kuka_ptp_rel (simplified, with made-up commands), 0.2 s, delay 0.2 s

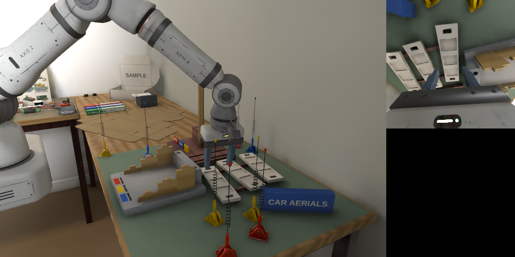R joints 34 47 83 13 54 -117, 589 -305 82, 4 20 -98, -97 26 1, 58. Torso joints 479. Base. Camera 159 -866 431, 50 80 -33, 85 -53 -1

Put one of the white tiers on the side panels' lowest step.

PTP_REL {A1 -0.05, A2 0.50, A3 0.10, A4 0.12, A5 -0.59, A6 -0.14}
